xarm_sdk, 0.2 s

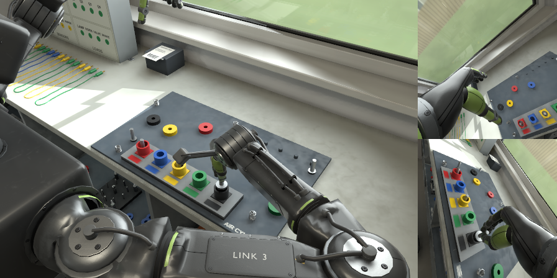R 407 -143 102, 6 2 -100, 70 71 6, 3, tips 15 36 123, 23 53 125, 6 55 125, -10 43 56, -22 41 51. L 490 84 425, 0 0 -100, -100 0 0, 96, tips 15 12 123, 21 -106 124, 4 -106 125, -13 -107 122, -28 -104 102. Base. Camera -62 -485 709, 59 48 -65, 61 -79 -2
right.set_servo_cartesian([406.9, -143.4, 102.0, 176.6, 1.5, 135.1])
right.set_gripper_position(25)
right.move_thumb(14.7, 36.2, 123.5)
right.move_index(23.4, 52.6, 125.3)
right.move_middle(6.2, 55.4, 125.1)
right.move_ring(-9.8, 42.8, 56.0)
right.move_little(-21.8, 41.5, 51.0)
left.set_servo_cartesian([490.2, 84.1, 425.4, 179.9, 0.1, -90.1])
left.set_gripper_position(850)
left.move_thumb(15.0, 12.0, 123.1)
left.move_index(21.1, -105.6, 124.2)
left.move_middle(4.0, -106.2, 125.3)
left.move_ring(-12.6, -106.9, 121.5)
left.move_little(-28.1, -104.4, 102.2)
base.move(0.0, 0.0, 0.0)

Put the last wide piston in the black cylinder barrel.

right.set_servo_cartesian([405.0, -143.7, 99.6, 175.9, 0.4, 135.1])
right.set_gripper_position(0)
right.move_thumb(14.4, 45.5, 120.3)
right.move_index(22.5, 49.3, 124.1)
right.move_middle(5.7, 49.4, 122.8)
right.move_ring(-10.0, 42.3, 56.1)
right.move_little(-21.3, 41.2, 51.2)
left.set_servo_cartesian([490.4, 84.1, 425.2, 179.8, 0.0, -90.1])
base.move(0.1, -0.1, 0.0)
